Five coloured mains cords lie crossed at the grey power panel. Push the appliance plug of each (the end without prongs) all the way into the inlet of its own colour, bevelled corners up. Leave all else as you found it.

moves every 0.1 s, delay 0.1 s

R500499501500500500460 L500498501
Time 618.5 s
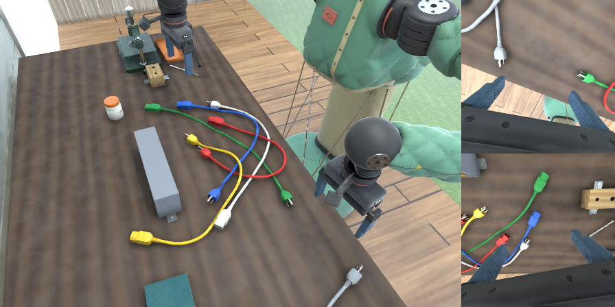C547 R467637466500600500447500585110e448597590 L562649341500600500447500585110e688611342

R503501499500501500460
R508505496500502501460
R514511491500505502460
R520516486499509502468
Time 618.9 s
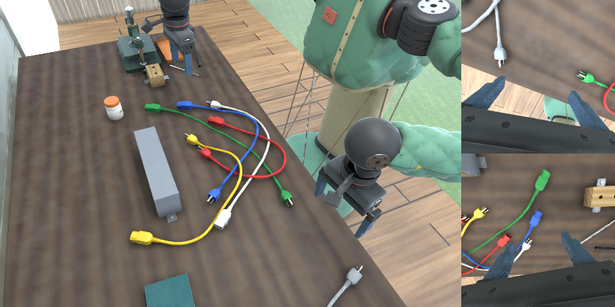C547 R469639465499600500449499586070e448597589 L562649341500600500447500585110e688611342

R521518484499512503500
R519516486500514504500 L501498502
R517513488500516504500 L501498502
R515511489499517504500e500501476
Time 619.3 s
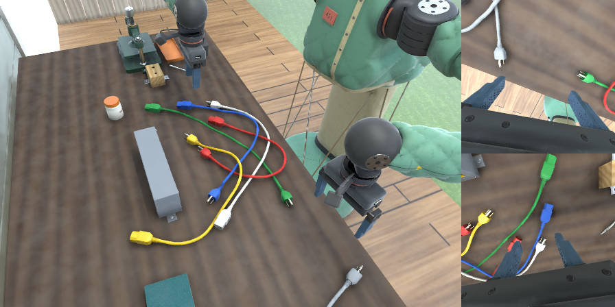C547 R477647457494600501466497594047e447600580 L563649341500600500447500585110e688611342

R514511490499517505500
R514510490499517505500
R514511490499517504500
R514511490500517504500
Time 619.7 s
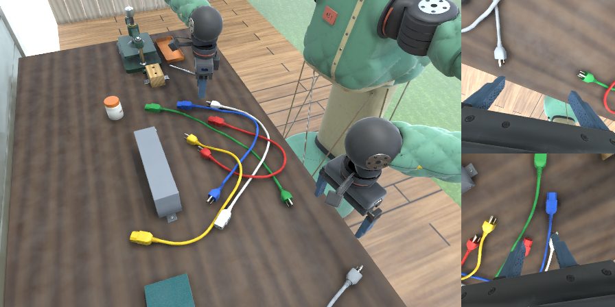C547 R483652453488599502489496599046e447600571 L563649341500600500447500585110e688610342

R514511490500517505500
R515511491499517505500
R514512491499517504500e503505474
R514512491499517504500
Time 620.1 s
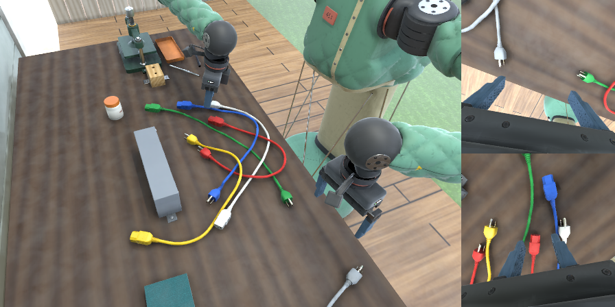C547 R489658447482598506519497598046e448601560 L563649341500600500447500585110e688610342

R513512492500516505500
R512512492500515504500
R510509494499512503500
R507505496499508502500
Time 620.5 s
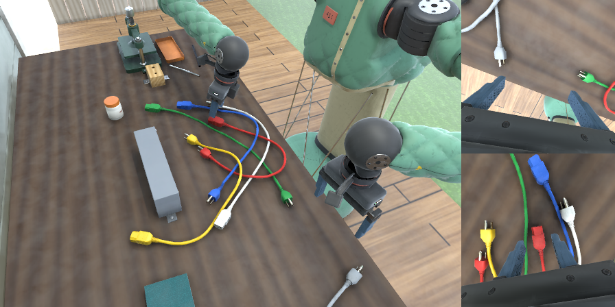C547 R495664443478597511542499591046e449603550 L563649341500600500447500585110e688610342

R503501499500505501500
hold
R501499501
hold
hold
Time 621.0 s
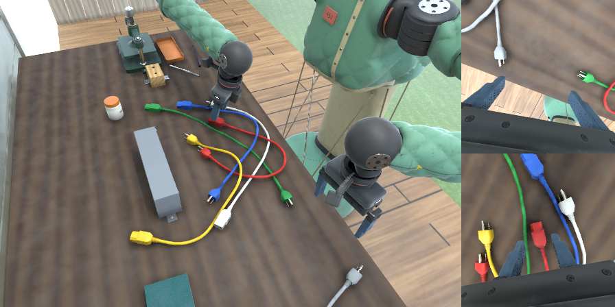C547 R496665442477597513548500588046e450604546 L563649341500600500447500585110e688610342

hold
R500498502
R500497503
hold
hold
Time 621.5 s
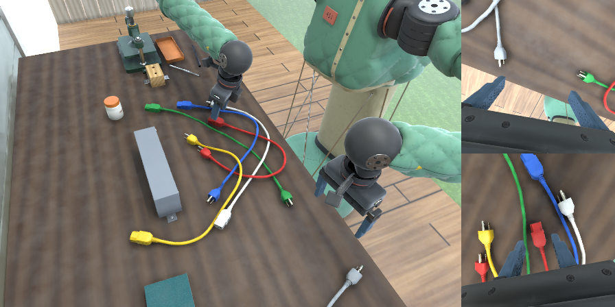C547 R496665442477597513548500588046e449604547 L563649341500600500447500585110e688610342

hold
R501505501500499501487
R501511501
R500517501500499500500e501508495
R500520501500499500500
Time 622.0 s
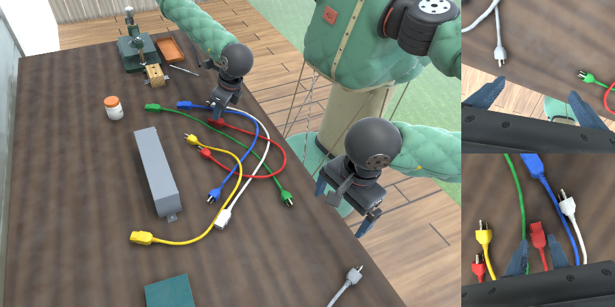C547 R496667442476596512547500588033e450606546 L563649341500600500447500585110e688610342

R500516501
R500510501
R500505502
hold
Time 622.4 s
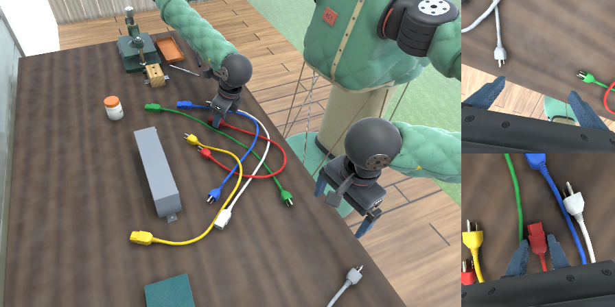C547 R496675442476596512546500589033e450609546 L563649341500600500447500585110e688611342

hold
R501498501500500500481
hold
hold
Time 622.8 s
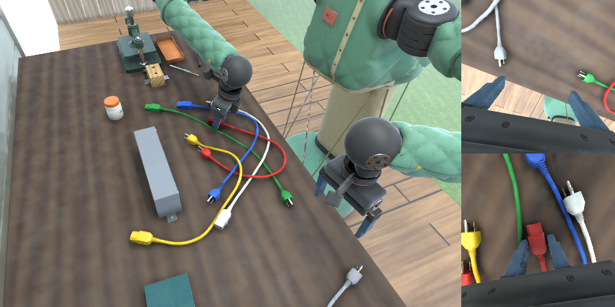C547 R496675442476596512546500589033e450609546 L563649341500600500447500585110e688611342

hold
hold
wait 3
R501493500500497500500
R501486497500494500500
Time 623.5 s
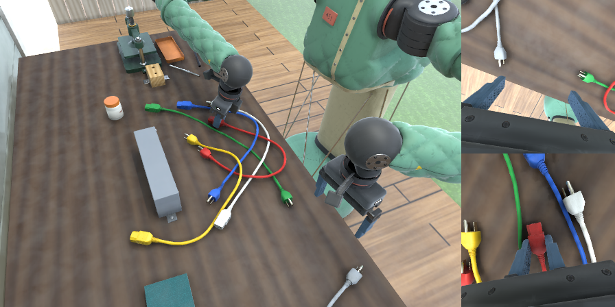C547 R496675442476596512546500589025e450609546 L563649341500600500447500585110e688611342

R500481490499490500500
R497480483499486500500
R492485476500484500500
R488491469500482499500
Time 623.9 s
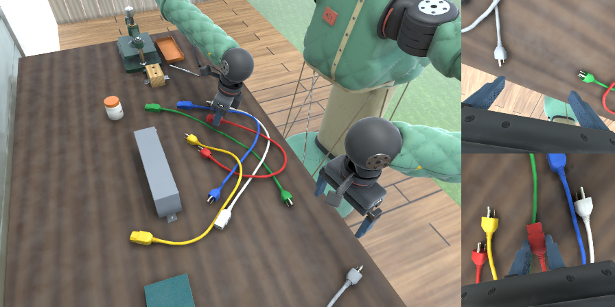C547 R495668436474596508530500595025e450605544 L563649341500600500447500585110e688611342

R487495466500481499500e506497479
R487495467499482500500e506497480
R487494467499482500500e506497481
R487495467499481500500
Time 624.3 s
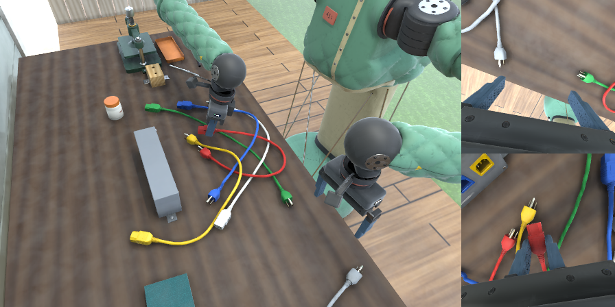C547 R489666421474597501502499600025e452602537 L562649341500600500447500585110e688610342

R488495467499481500500
R488495468499483500500
R487497469499484500500
R488498472499487500500e507504481
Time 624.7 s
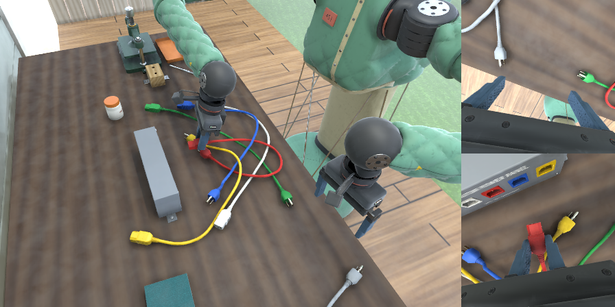C547 R483665406475597494475500597025e454602530 L563649341500600500447500585110e688611342

R488500476499491500500e507502482
R490503482
R493504489500499500500
R495501493
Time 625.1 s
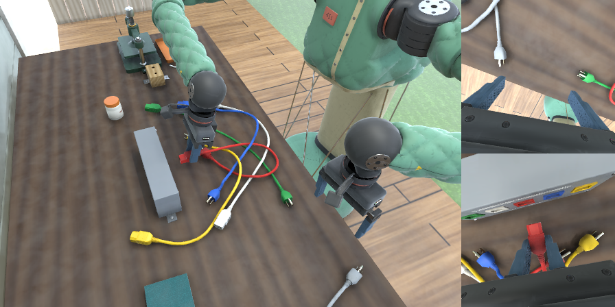C547 R477666396476597491464500593025e456602524 L563649341500600500447500585110e688611342

hold
hold
hold
hold
hold
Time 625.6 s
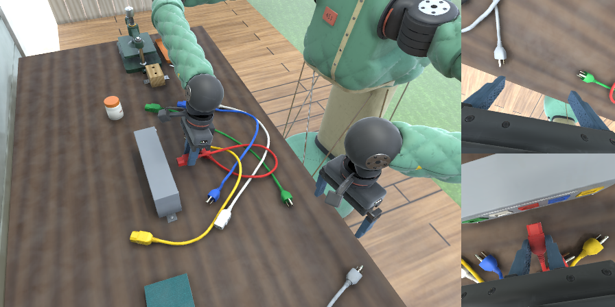C547 R476667395476597491464500593025e457603522 L563649341500600500447500585110e688611342

hold
R500498501
R496498499
R492499497
R490499497
R490499498
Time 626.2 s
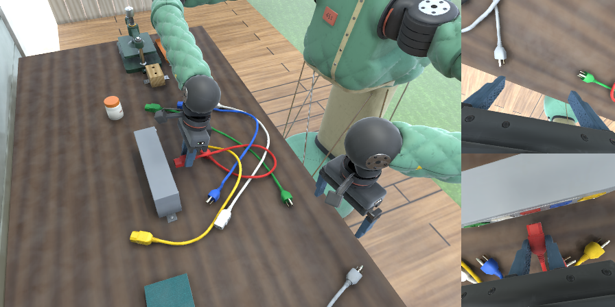C547 R474667394476597491464500593025e457603522 L563649341500600500447500585110e688611342

R494499499500499500500
R497498500
R497498500
R496498499
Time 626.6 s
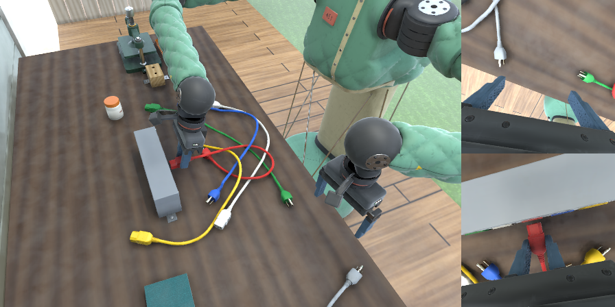C547 R471667393476597491463500593025e457604522 L563649341500600500447500585110e688611342

R496498499
R495498499
R495498499
R493499498
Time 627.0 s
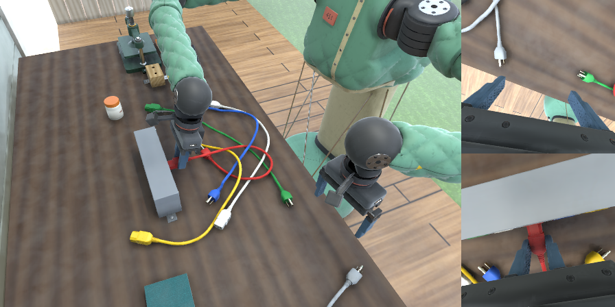C547 R470667392477597491463500593025e457604521 L563649341500600500447500585110e688611342

R495499499
hold
hold
hold
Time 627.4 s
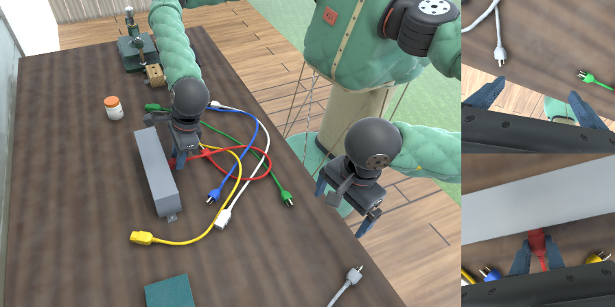C547 R468667392477597491463500593025e457604521 L563649341500600500447500585110e688611342

R496499499499500501500
R494499498
R492499498
R491499497499500501500
R489499496e503500494
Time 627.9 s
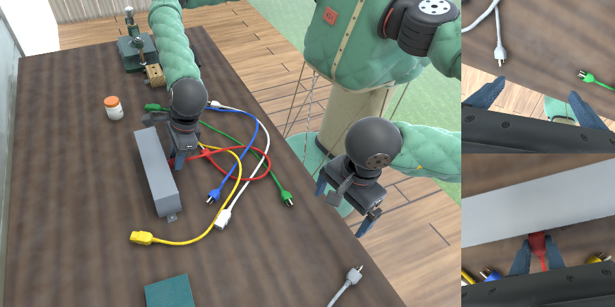C547 R467667391477597491464500593025e458604521 L563649341500600500447500585110e688611342

R487499496
R489499496
R490499497498500503500
hold
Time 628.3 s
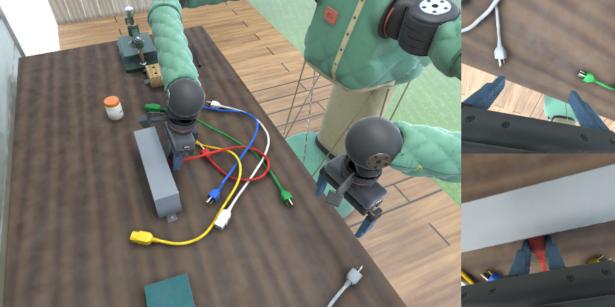C547 R466667391477597492463499593025e458604520 L563649341500600500447500585110e687611341

hold
R496499499498500502510 L492500501500501501460
R500499501499500501500 L483501501499503502460
R501499501 L469502501499506504460
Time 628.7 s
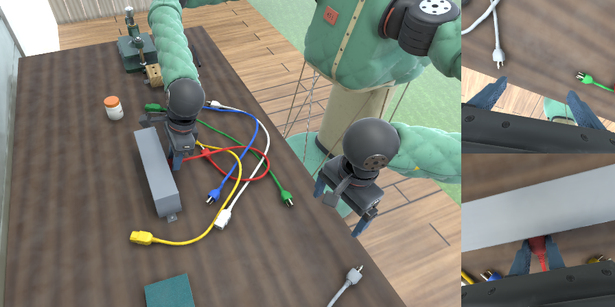C547 R466667391477597492463500593025e458604520 L560650341499600500448499585093e686611341

L458502501499509505464
L452502500498510506500
R502494503 L450501500498510507500
R502488503 L448501501498510508500e457508493
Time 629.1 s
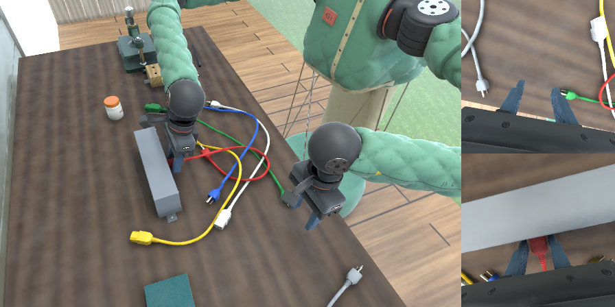C547 R466667391477597491463500593035e457604520 L541652340492600499460497591046e673614338

R503482504 L445502500498510508500
R501482510 L446502499498510507500
R498483518500500500511e496494510 L446503500498511507500
R495485531e491493524 L446502501498510507500
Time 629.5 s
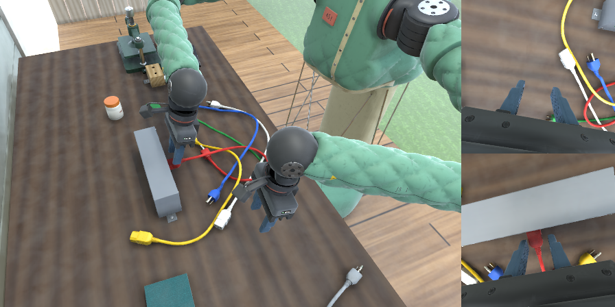C547 R467661392476597491463500593035e457601522 L520653340482598500473496596046e655618336

R495486543e488496533 L447502500499510507500
R494489550e487501539 L447502500498510507500
R493491551e488501542 L448502500498510507500
R492493552e489501545 L447502500498511507500
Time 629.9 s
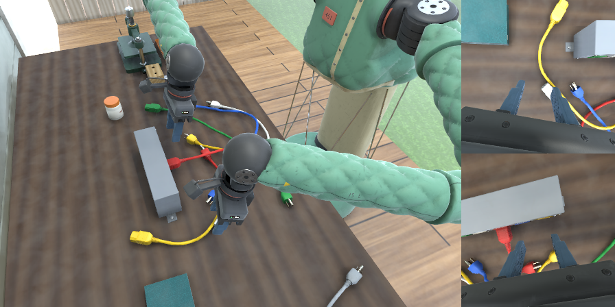C547 R464656412476597491463500593046e452597539 L493655340472596502491496599046e636621336

R492493553500500500500e491501545 L446503500498511508500
R493492553e493501545 L446504500498510508500
R493493553e495500546 L449507500498510507500
R493493552 L454511500498509507500
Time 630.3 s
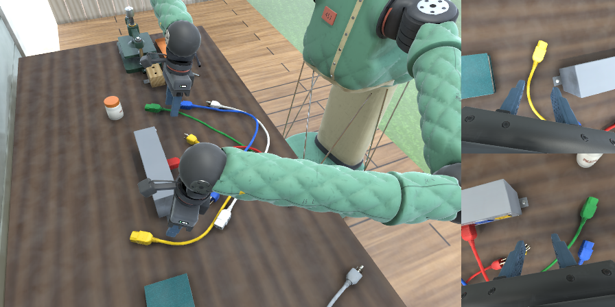C547 R461653435476597490463500593046e448596561 L470658340463593506508497600046e618624340

R492493553 L459515500499509507500
R492493552 L471514500499507505500
R493492550e503500545 L483511500499504503500
R495493541 L493505500
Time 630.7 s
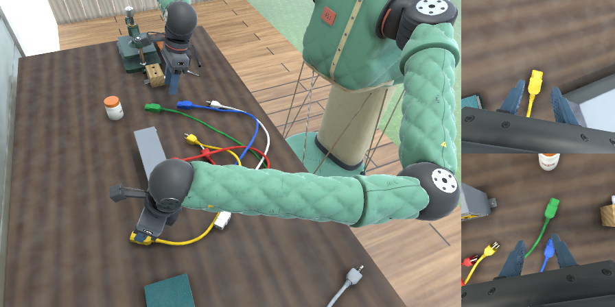C547 R458651457476597490463500593046e448596584 L454664340457590510520499598046e605629344

R497494529
R499496514
hold
hold
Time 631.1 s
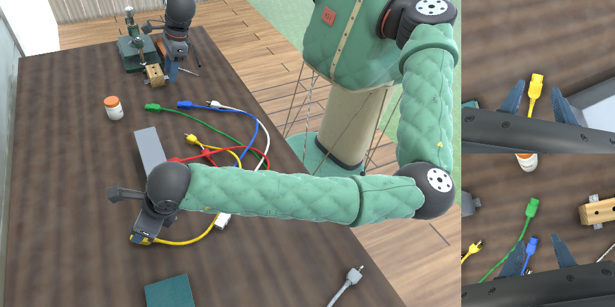C547 R457649468476597490463500593046e450595598 L453665341456589509520500598046e603630345

hold
R500499501
hold
R501498501 L502497501
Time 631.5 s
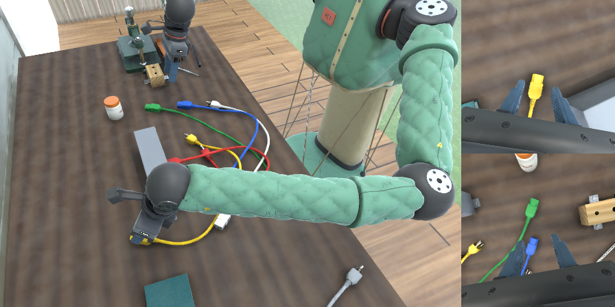C547 R457649468476597491463500593046e450595598 L453665340456589510520500598046e603630345

L502496502
L502496501
hold
hold
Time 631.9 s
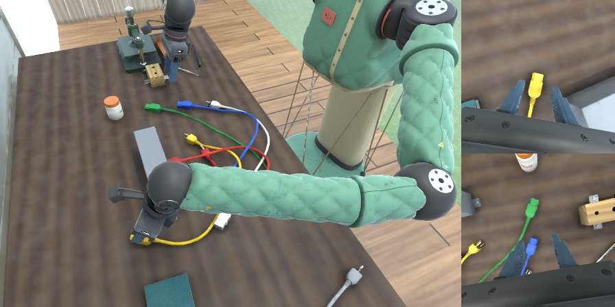C547 R457649468476597491463500593046e450595597 L453665340456589509520500598046e604630344

L501504501500500501494e494503503
L501511500e494505503
L502517500499500500500
L501520500
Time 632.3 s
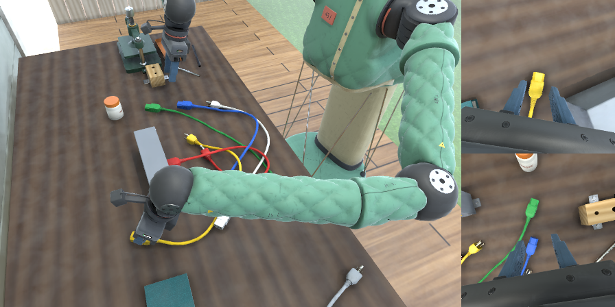C547 R457649468476597490463500593046e449594597 L453667340455589510520500598040e604630344

L500515500
L501511501
hold
L501499501
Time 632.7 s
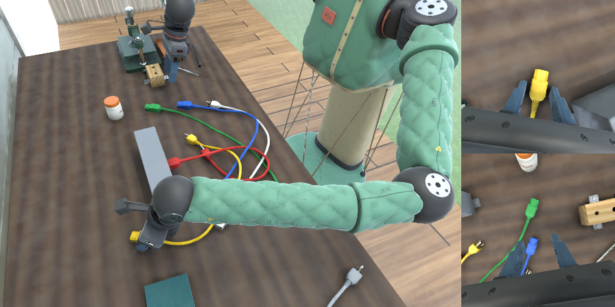C547 R457649468476597491463500593046e449595598 L454675340456589509520500598040e605634345

L501498501500500500474
hold
L500498501
hold
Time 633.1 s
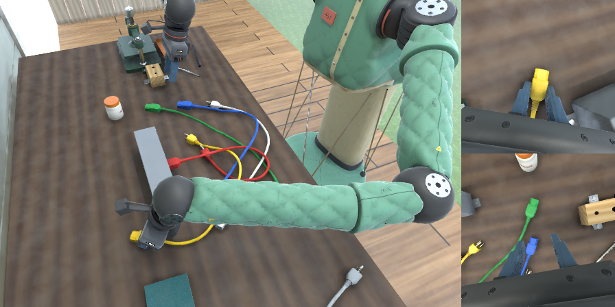C547 R457649468476597491463500593046e449595598 L454675340456589509520500598025e605634345

hold
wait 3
L499498501
hold
hold
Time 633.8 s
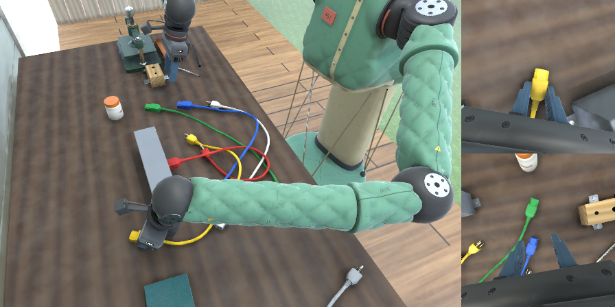C547 R457649468476597491463500593046e450595598 L453675340456589509520500598025e604634345

hold
L502490501500498500500
L503481501500497500500
L506469503500495500500
L511463508500494500500e502487497
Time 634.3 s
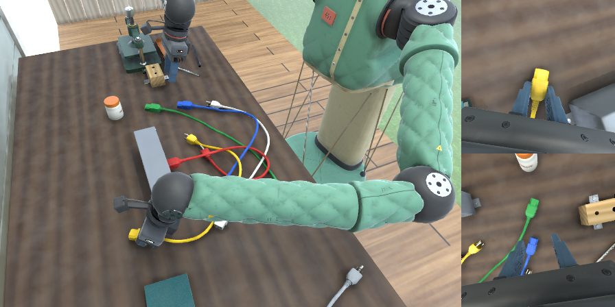C547 R457649468476597491463500593046e449595598 L454672340455589508518500598025e605633345

L520465516500493500500e511486494
L529472525500492500500
L535479532500492500500
L536483536501492500500
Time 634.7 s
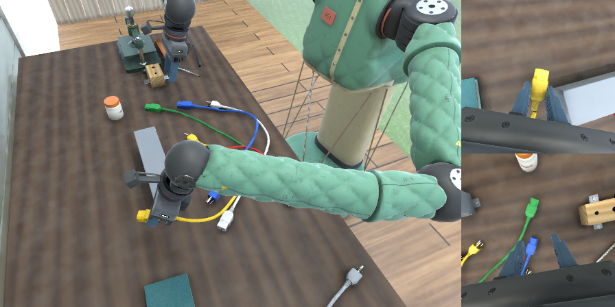C547 R457649468476597491463500593046e450595598 L460659345455589503509501600025e613627341

L537485538501492499500
L534485539501492499500e516497497
L524488542501492500500e506498499
L512492546500492500500e492498501
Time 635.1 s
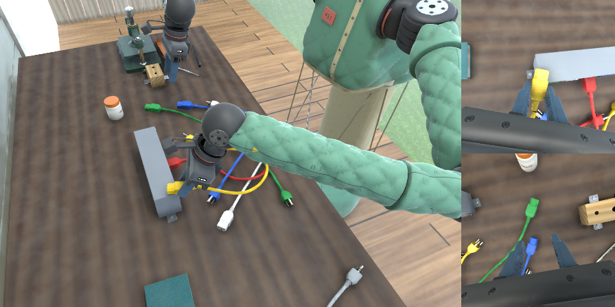C547 R457649468476597491463500593046e450595597 L478651362454589497495501600025e625625338

L499496550500491499500
L488497551500491500500
L483499552500492500500
L483499554500492500500
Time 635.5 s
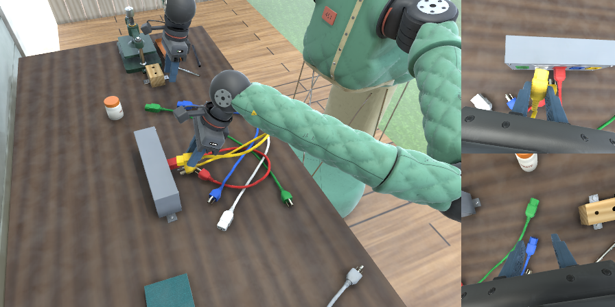C547 R457649468476597491463500593046e449595597 L479649382455589491482501598025e618624340

L484498553500492500500e455504513
L485498550500492501500e457502514
L486501546500493501500
R501499500 L487505536500494500500
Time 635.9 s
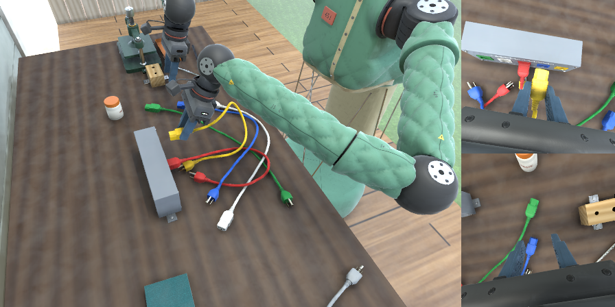C547 R457649468476597491463500593046e449595597 L472649405456589486470500595025e599625345

L489511521
L492517508500498501500
L495520501
L496521498
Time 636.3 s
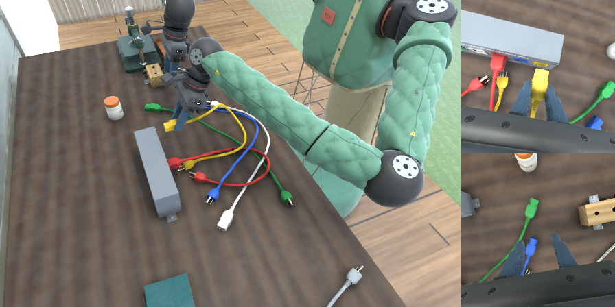C547 R457649468476597490463500593046e449595597 L466655416457589483464501593025e589628350

L495520497
L495519497e498509503
L497515498
L499508500
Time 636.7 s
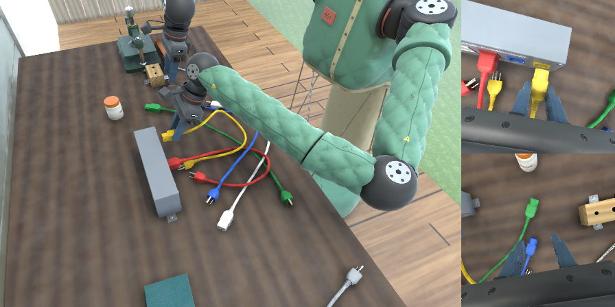C547 R457649468476597490463500593046e449595597 L464663415457589483464500593025e588633351

R502498501 L500503500
hold
R501498500
hold
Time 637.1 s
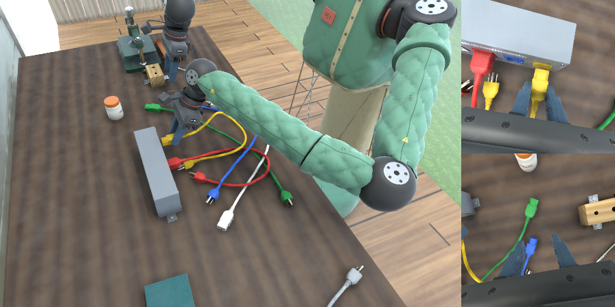C547 R457649468476597490463500593046e449595598 L463667415457589483464500593025e588634352

hold
hold
hold
L501499499
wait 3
L501497499501500500500
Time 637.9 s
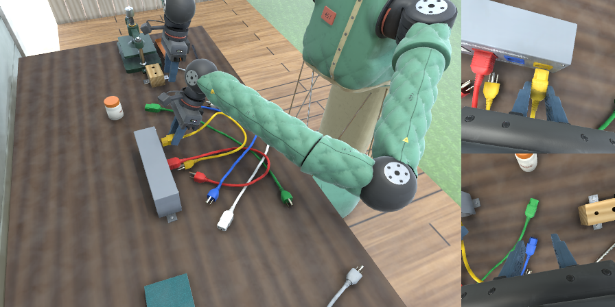C547 R457649468476597490463500593046e449595597 L463667414457589483464500593025e589634352

hold
L500498498
L498498498
L496498498
